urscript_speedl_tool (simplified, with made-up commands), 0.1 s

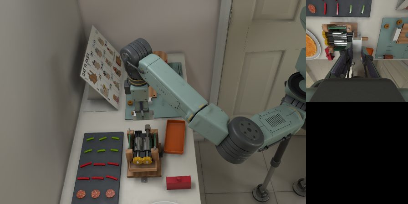R -75 778 693, 0 100 0, -1 0 100, 22. Camera 1728, -4 73 69, 100 5 0

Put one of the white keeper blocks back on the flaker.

speedl(in_tool([0.015, -0.210, -0.054, 0.00, 0.00, 0.00]), a=5)
rq_move(228)
